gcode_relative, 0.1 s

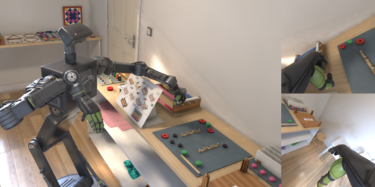R 402 -269 1172, 0 0 -100, 100 -8 0, 96, tips 15 -12 123, 21 106 124, 4 106 125, -13 107 122, -28 104 102. L 499 518 955, -1 -1 -100, -27 -96 1, 18, tips 17 -24 106, 17 -70 108, 6 -43 74, -10 -40 66, -21 -40 59. Base. Camera 1108 -1086 1857, -45 78 -44, 85 52 6

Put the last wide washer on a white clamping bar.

T1 G91 G1 X0.1 Y-0.3 Z-0.1
T2 G91 G1 X10.8 Y-23.5 Z-7.4 A0.0 B0.0 C0.0 S18.1
